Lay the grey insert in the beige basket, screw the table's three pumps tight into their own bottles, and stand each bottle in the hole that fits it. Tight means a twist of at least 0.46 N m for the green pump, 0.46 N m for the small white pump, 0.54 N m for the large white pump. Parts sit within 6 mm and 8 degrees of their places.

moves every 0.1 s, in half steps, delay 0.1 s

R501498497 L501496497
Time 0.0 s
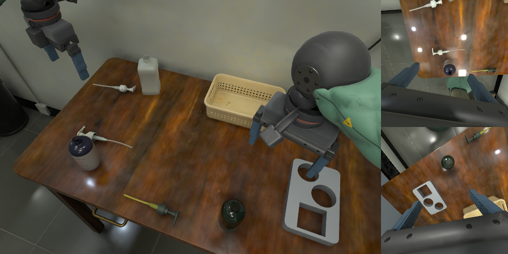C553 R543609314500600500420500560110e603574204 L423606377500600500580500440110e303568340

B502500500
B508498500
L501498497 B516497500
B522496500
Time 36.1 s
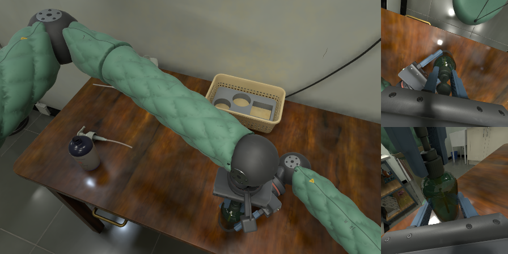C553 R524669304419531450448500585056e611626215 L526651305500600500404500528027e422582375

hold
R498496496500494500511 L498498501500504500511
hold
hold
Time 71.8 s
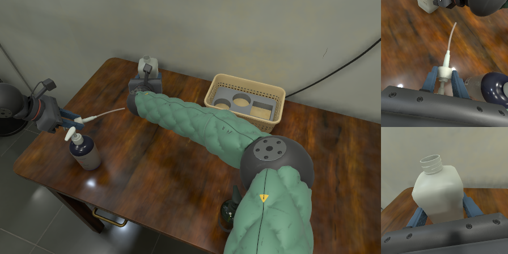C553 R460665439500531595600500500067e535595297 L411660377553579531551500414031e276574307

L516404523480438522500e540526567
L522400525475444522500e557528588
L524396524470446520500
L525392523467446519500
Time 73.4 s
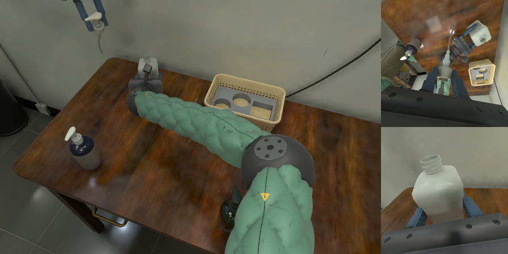C553 R460665439500531595600500500067e535595297 L439597411526592470576500565031e324581358

L570496570477436465500
L569496568482438462500
L562504563488444464500
L555514557491450469500
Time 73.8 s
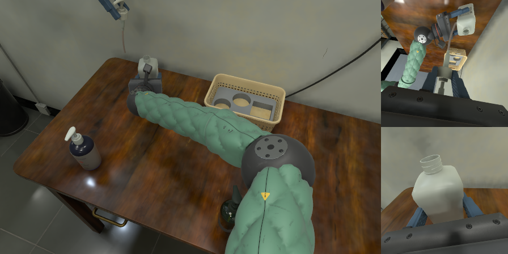C553 R460665439500531595600500500067e535594297 L453597426559576474540500592031e327585360

L535522533496468479500
L514524511500486491500
L504516498
L500504496502500499500
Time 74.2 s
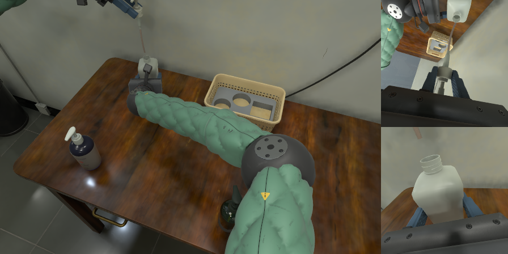C553 R460665439500531595600500500067e535594297 L461601435575564487516501599031e326589359

hold
hold
L500506496503500501492
L500520496
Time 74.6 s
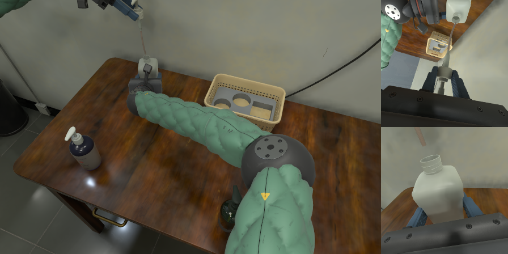C553 R460665439500531595600500500067e535594297 L461602434576564487516500599031e325589359

L500538500
L502554504e512518505
L503566505e515518508
L504572503
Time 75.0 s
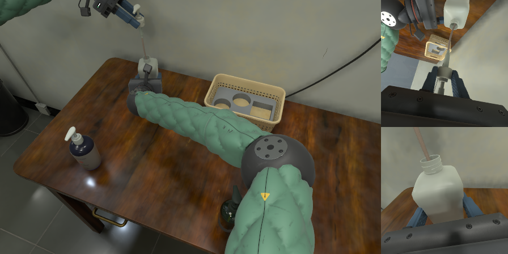C553 R460665439500531595600500500067e535595297 L461611435575564488516499599031e325591358

L503572501
L501562497
L500544496
L502526495
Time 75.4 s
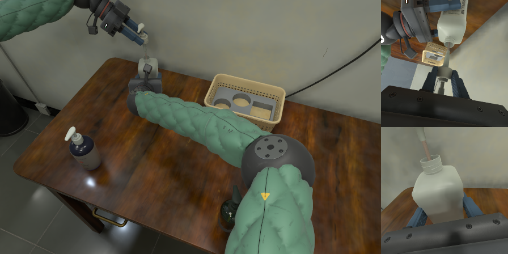C553 R460665439500531595600500500067e535595297 L461626436576564488516499599031e325595358

L503510496
L501500497
hold
hold
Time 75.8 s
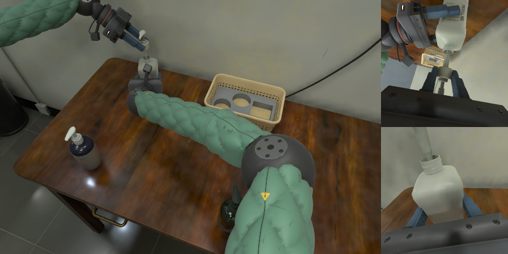C553 R460665439500531595600500500067e535594297 L461630436575565488516499599031e325596358

L500498496
L502502495
L503510496
L501518497
L501528497
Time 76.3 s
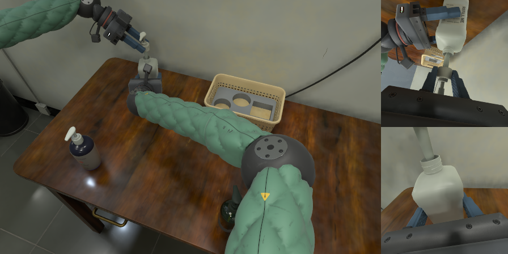C553 R460665439500531595600500500067e535595297 L462633436575565488516499599031e325596358

L501534497
L501528497
L500520496
L500510496
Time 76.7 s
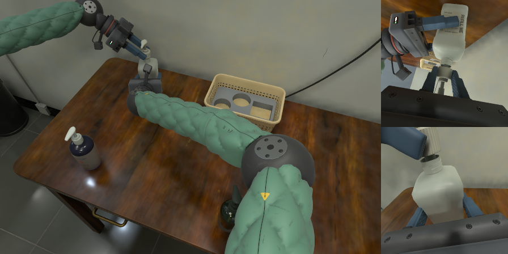C553 R460665439500531595600500500067e535595297 L461640436576564488516499599031e325599358

L501504497
L501500497
L501498497
hold
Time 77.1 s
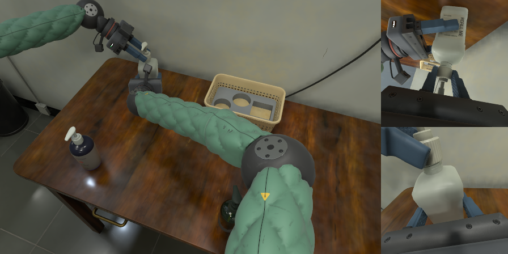C553 R460665439500531595600500500067e535595297 L462641436575565488516499599031e325599357

hold
L501500497500500500490
L501502497500500500540
L501500497500500500540
R499496498502500499500 L501498497500500500539
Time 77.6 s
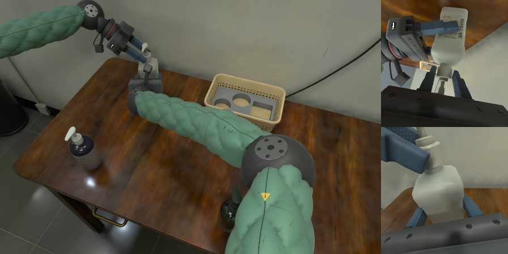C553 R460665439500531595600500500067e535595297 L461642436575565488516499599048e325600357

hold
R500496496
hold
R501496497 L500496496501502502500
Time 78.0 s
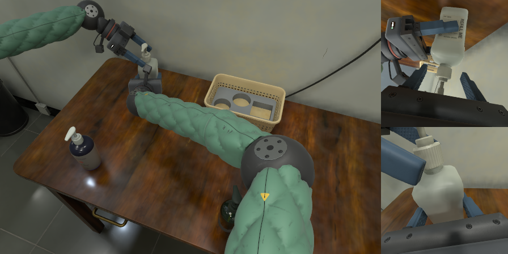C553 R460665439500531595600500500067e535595297 L462642436575564488516500599076e325600358

L500496496504508512500e530494518
L500496496508516528500
L501496497514528545500
L499498498520542555500
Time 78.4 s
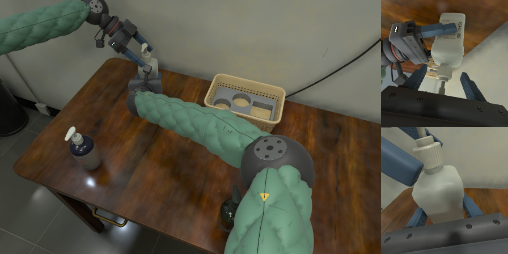C553 R460665439500531595600500500067e535595297 L461643435565575484525499597076e328597360

L498498496526554559500
L496496497530562554500
L496496497534570543500
L496496497535574536500e561480522
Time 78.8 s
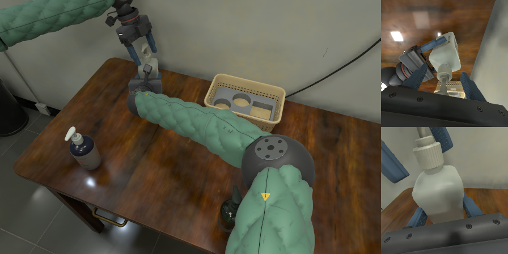C553 R460665439500531595600500500067e535595297 L461643436523596483562499578076e345592368

L497496499532580526500
L499494498527582517500
L501498497516566510500
L501496497506544503500
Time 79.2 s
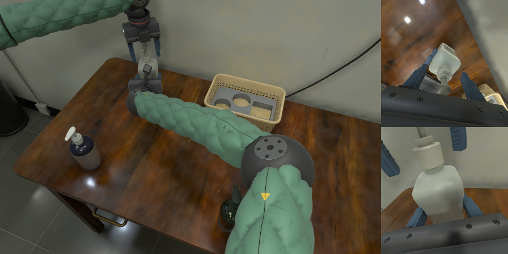C553 R460665439500531595600500500067e535595298 L461643436501600498595500531076e351589371

L501496497502524499500
L501496497500508500460
L500496496500500500460
L500496496500500500460
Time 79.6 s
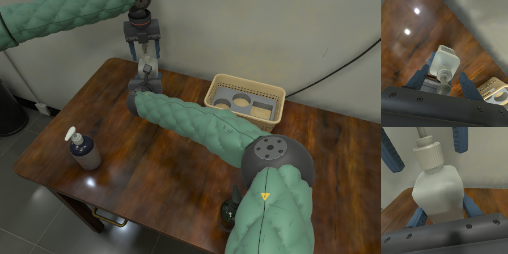C553 R460665439500531595600500500067e535595297 L461643436500600500599500516059e352589371

L499496498500500500460
L501496497500500500468
L501496497
L501496497500504500500e513498504
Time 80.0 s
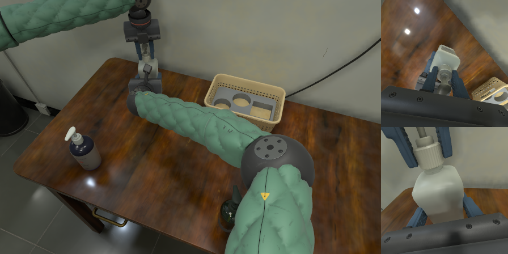C553 R460665439500531595600499500067e535595297 L461643436500600499599500516031e352589371

L501496497500530500500
L501496497502562499500
L501496497502588499500
L499496498500600500500e516504505
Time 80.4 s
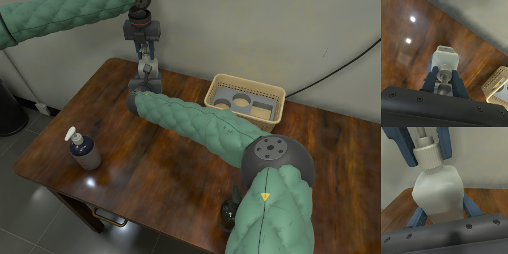C553 R460665439500531595600499500067e535595297 L461643436500600500599500486031e351588371

L501496497500608500500
L501496497502608499500
L501496497502610499500e513502504
L501496497500608500500
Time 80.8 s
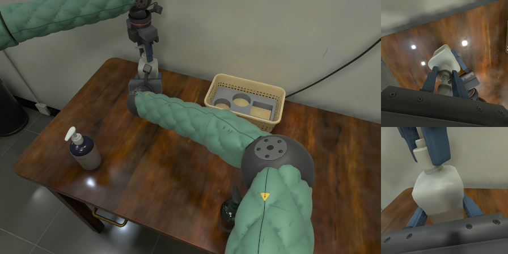C553 R460665439500531595600499500067e535595297 L461643436499600500559500419031e352588371

L501496497500610500500
L501496497501610497500e511506503
L501496497501612497500
L501496497499610498500
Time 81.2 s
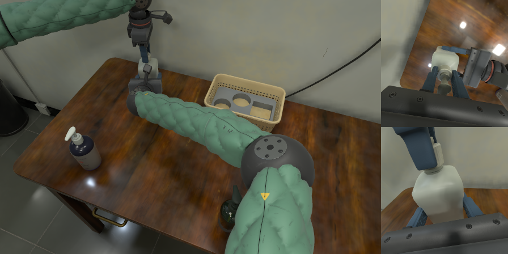C553 R460665439500531595600499500067e535595298 L461643436499600500482500402031e352587371

L501496497500608500500e516504505
L501496497499608498500
L500496496499610498500
L501496497499612498500e513504504
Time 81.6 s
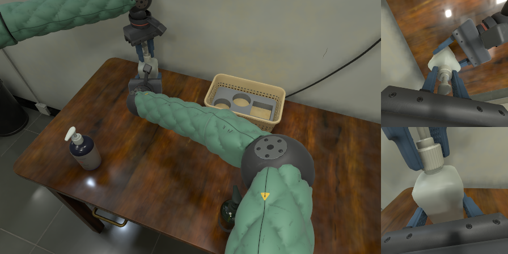C553 R460665439500531595600499500067e535595298 L461643436499600500417499444031e352587371

L501496497499612498500
L501496497499610498500
L501496497499608498500e513504504
L501496497500608500500
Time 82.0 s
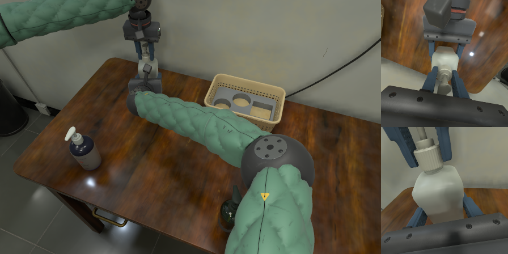C553 R460665439500531595600499500067e535595298 L461644436500600500403500523031e351587371

L500496496500594500500
L500496496499576498500
L501496497499546498500
L501496497500518500500
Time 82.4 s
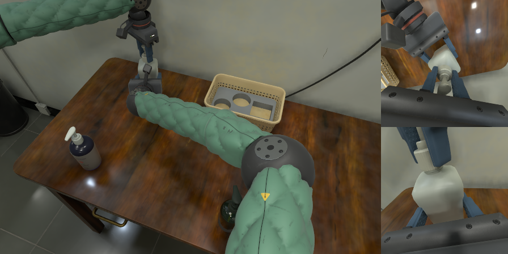C553 R460665439500531595600499500067e535595298 L461644436500600500435500576031e351587371

hold
hold
L501496497500500500540
L501496497500500500540
L501496497499500498540
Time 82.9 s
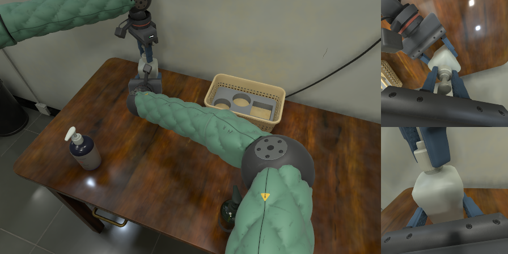C553 R460665439500531595600499500067e535595297 L461644436500600501438499578031e351587371

L500496496499500498528
hold
L501494497
L501494497501494502500
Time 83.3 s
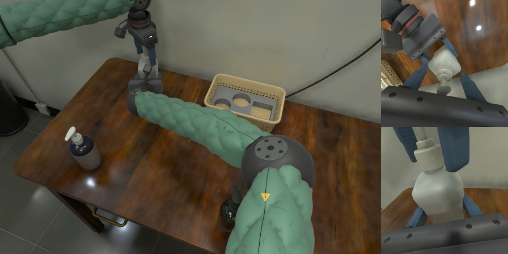C553 R460665439500531595600500500067e535595297 L461644436501600500438500578076e351587371

L501496497501470502500e519500506
L501496497500440500500
L501496497500414500500
L498498496500402500500e513508504
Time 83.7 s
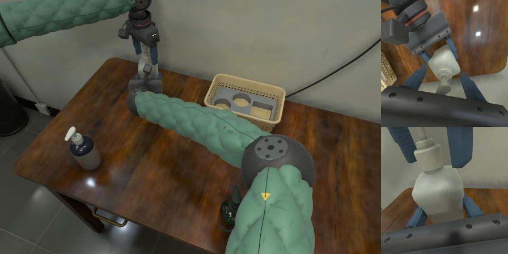C553 R460665439500531595600500500067e535595297 L461643436500600500422500563076e351586371

L501496497500396500500
L501494497500394500500
L501496497500392500500e516504505
L499496498500392500500
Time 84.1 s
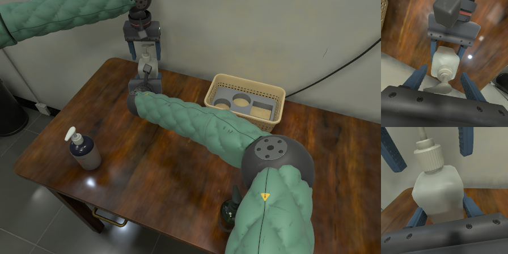C553 R460665439500531595600500500067e535595297 L461644436500600500400500493076e351587371

L500494496500394500500
L500498496500394500500
L501496497500392500500e516504505
L501496497500394500500
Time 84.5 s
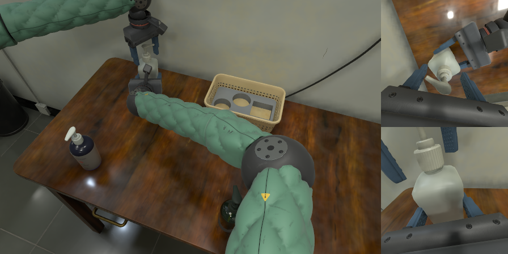C553 R460665439500531595600500500067e535595297 L461644436500600500436500423076e351587371

L501494497501394502500
L500496496500394500500
L501496497500394500500e513510502
L498498496500394500500
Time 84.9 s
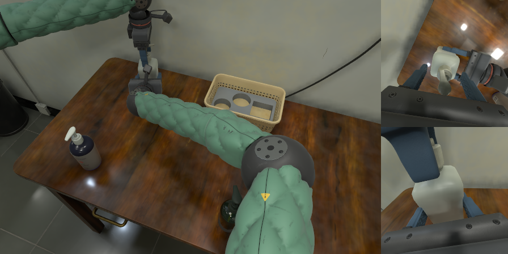C553 R460665439500531595600500500067e535595297 L461643436500600500509500400076e351588371

L501496497500392500500e516502505
L500496496500392500500
L501492497500394500500
L501496497500394500500
